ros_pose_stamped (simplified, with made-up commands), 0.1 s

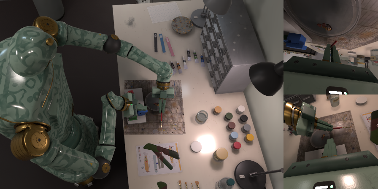R 501 8 92, 76 8 -65, 6 -100 -6, 0. L 595 17 40, -6 -73 -68, 100 -9 2, 4. Base. Camera 422 -522 1354, 5 43 -90, 100 -6 3
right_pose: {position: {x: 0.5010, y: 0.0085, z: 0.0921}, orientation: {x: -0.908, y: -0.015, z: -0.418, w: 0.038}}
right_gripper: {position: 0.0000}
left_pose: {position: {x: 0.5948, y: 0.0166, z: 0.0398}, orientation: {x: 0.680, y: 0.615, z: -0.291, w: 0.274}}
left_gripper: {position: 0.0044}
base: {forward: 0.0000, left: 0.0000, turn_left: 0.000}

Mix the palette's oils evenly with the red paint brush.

right_pose: {position: {x: 0.5089, y: -0.0022, z: 0.0916}, orientation: {x: -0.919, y: 0.004, z: -0.386, w: 0.077}}
left_pose: {position: {x: 0.5907, y: 0.0267, z: 0.0608}, orientation: {x: 0.707, y: 0.597, z: -0.246, w: 0.290}}
left_gripper: {position: 0.0000}
